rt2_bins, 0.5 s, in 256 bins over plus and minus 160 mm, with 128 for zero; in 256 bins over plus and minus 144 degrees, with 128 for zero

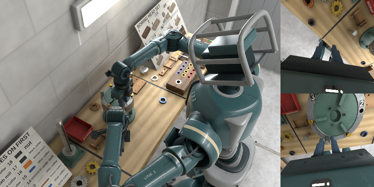R 446 47 174, 0 0 -100, 3 -100 0, 22. L 313 270 199, 0 0 -100, 52 -85 0, 30. Base. Camera -70 725 1219, 35 -55 -76, -85 -53 0

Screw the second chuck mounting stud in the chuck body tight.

0 128 128 128 128 128 173 255 128 128 128 128 128 128 186 128 128 128
